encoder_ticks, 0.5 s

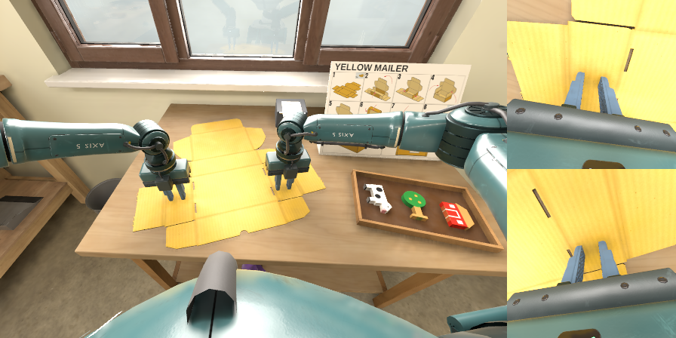R joints 82 34 -100 89 -97 75 -123, 489 -156 775, 0 1 -100, 0 -100 -1, 24. L joints 93 31 -117 88 -86 65 -125, 495 159 775, 0 0 -100, -1 -100 0, 24. Torso joints 329. Base. Head -8 46. Camera 108 -12 1258, 69 -10 -72, -14 -99 0
2978,2438,908,3063,950,2900,644,24,3108,2397,715,3047,1072,2783,626,24,329,0,0,2048,1957,2572

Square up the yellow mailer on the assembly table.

2973,2443,906,3083,946,2900,682,24,3103,2398,716,3037,1074,2782,595,24,328,0,0,2048,1957,2572
